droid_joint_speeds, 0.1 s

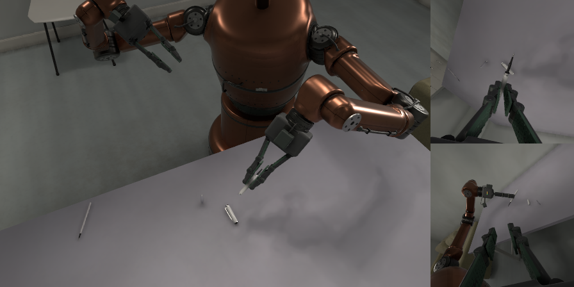R joints 56 71 11 114 -61 73 14, 555 -159 1018, 30 88 -38, 75 -46 -48, 30. L joints 88 67 -32 93 -96 81 -149, 771 164 881, 50 -38 -78, 29 92 -26, 10. Torso joints 94. Camera 1237 242 1585, -60 -23 -77, -36 93 -1

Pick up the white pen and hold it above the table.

[0.92, -0.07, -1.13, -0.20, -0.14, 0.01, 0.68, 0.79, -0.38, 0.08, 0.37, 0.48, 0.23, -0.53, -0.01, 1.00, 0.000]
